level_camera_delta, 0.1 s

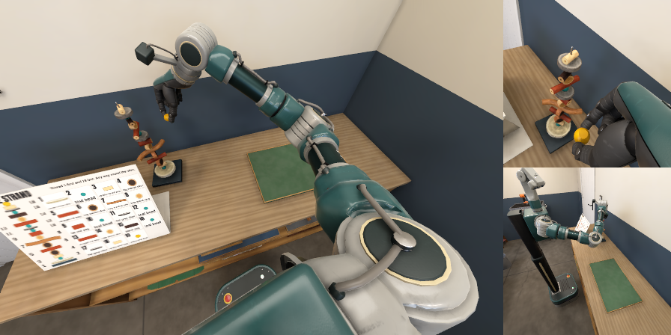R -250 320 415, -24 93 -29, -76 0 65, 8, tips 15 30 125, 15 62 125, 7 44 71, -10 40 63, -21 40 57. Base. Head -28 55. Camera 687, 0 82 57, 100 0 0

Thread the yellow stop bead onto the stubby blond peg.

R455463510501509501492t500504499i500497499m500500500r500500500l500500500 B500500500 E500500
